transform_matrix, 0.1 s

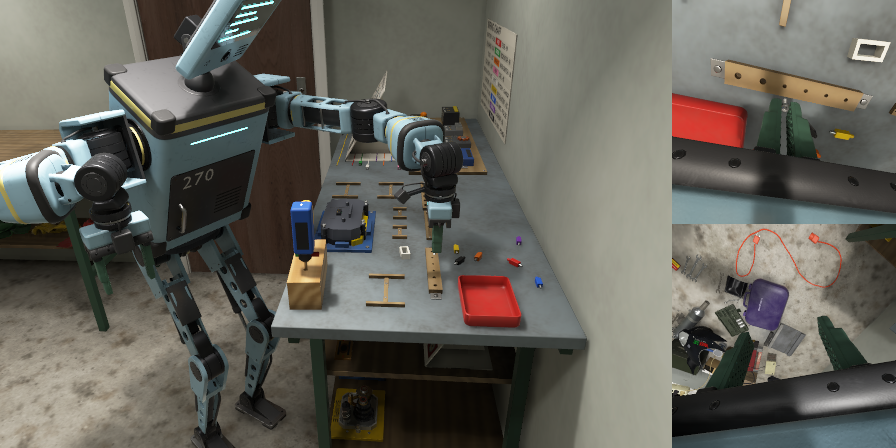R 352 -376 144, 1 0 -100, 17 99 0, 70. L 677 194 79, 0 0 -100, -59 81 0, 8. Base. Camera 1211 -695 650, -62 65 -44, 74 68 -4
right matrix: -0.986 0.169 0.006 0.352 0.169 0.986 0.003 -0.376 -0.005 0.004 -1.000 0.144; gripper: 0.070
left matrix: -0.808 -0.589 0.003 0.677 -0.589 0.808 0.000 0.194 -0.002 -0.002 -1.000 0.079; gripper: 0.008
base: 0.000 0.000 0.000

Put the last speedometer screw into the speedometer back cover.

left matrix: -0.811 -0.585 0.001 0.664 -0.585 0.811 0.000 0.198 -0.001 -0.001 -1.000 0.114; gripper: 0.000
